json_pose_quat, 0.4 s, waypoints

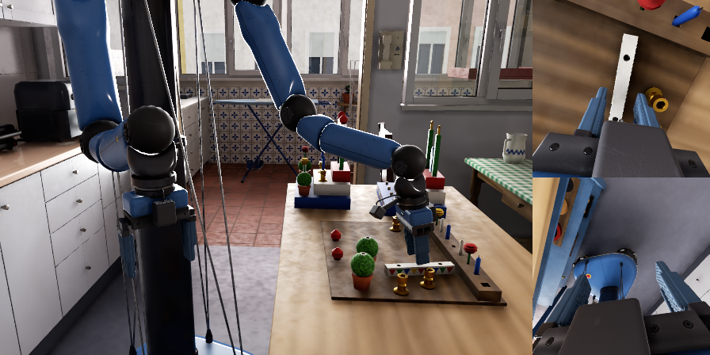R 480 -216 166, 0 0 -100, 0 -100 0, 94. L 581 357 59, 10 17 -98, 86 -50 0, 40. Base. Camera 1123 -431 495, -80 54 -27, 56 83 0
{"right": {"position": [0.480, -0.216, 0.166], "rotation": [0.000, 1.000, 0.000, 0.000], "gripper": 0.094}, "left": {"position": [0.581, 0.357, 0.059], "rotation": [0.048, -0.863, -0.497, -0.084], "gripper": 0.040}, "base": [0.000, 0.000, 0.000]}

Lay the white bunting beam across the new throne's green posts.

{"left": {"position": [0.583, 0.364, 0.024], "rotation": [0.048, -0.861, -0.500, -0.083]}}
